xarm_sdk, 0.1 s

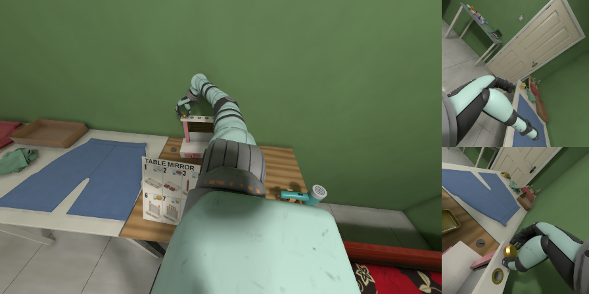R 335 -751 253, 1 1 -100, 100 9 1, 28, tips 13 19 104, 18 60 105, 3 59 105. L 408 108 363, 48 -88 1, -84 -46 29, 81, tips 13 10 103, 18 -89 104, 3 -89 105. Base. Head -80 45. Camera 31 -84 721, 9 -70 -71, -98 -17 5
right.set_servo_cartesian([334.5, -751.2, 252.5, 179.6, -0.3, 95.3])
right.set_gripper_position(299)
right.move_thumb(12.7, 18.8, 104.3)
right.move_index(17.8, 60.2, 105.3)
right.move_middle(2.8, 59.4, 104.7)
left.set_servo_cartesian([407.7, 107.8, 362.7, 87.9, -72.9, 30.9])
left.set_gripper_position(850)
left.move_thumb(12.7, 10.3, 103.3)
left.move_index(17.8, -89.0, 104.3)
left.move_middle(3.4, -89.5, 105.3)
base.move(0.0, 0.0, 0.0)
head.move(-80.0, 44.5)

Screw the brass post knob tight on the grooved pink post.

right.set_servo_cartesian([333.1, -750.7, 252.5, 180.3, 0.2, 96.4])
right.set_gripper_position(301)
right.move_thumb(12.8, 19.3, 104.3)
right.move_index(17.7, 59.4, 105.2)
right.move_middle(2.9, 59.1, 104.6)
left.set_servo_cartesian([407.9, 108.3, 362.6, 87.6, -73.0, 31.2])
base.move(-0.1, 0.1, 0.0)
head.move(-79.9, 44.5)
